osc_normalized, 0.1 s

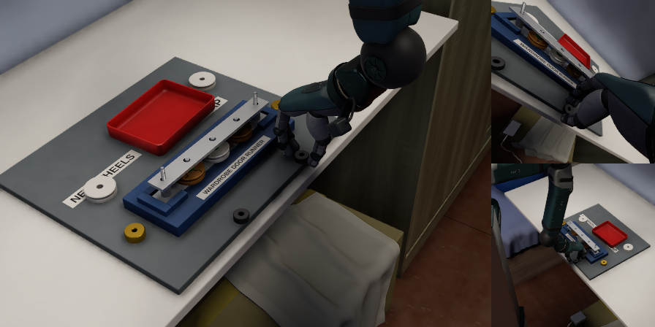R 201 -373 27, 1 -3 -100, 32 -95 3, 25, tips 15 26 125, 24 65 126, 7 67 126. Base. Camera 600 249 639, -34 -68 -65, -88 47 -3

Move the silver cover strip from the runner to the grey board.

[0.000, 0.000, 0.000, 0.000, 0.000, 0.000, 0.39, 0.000, 0.000, 0.000, 0.000, -0.006, 0.000, 0.000, 0.000, 0.000, 0.000, 0.000, 0.000]
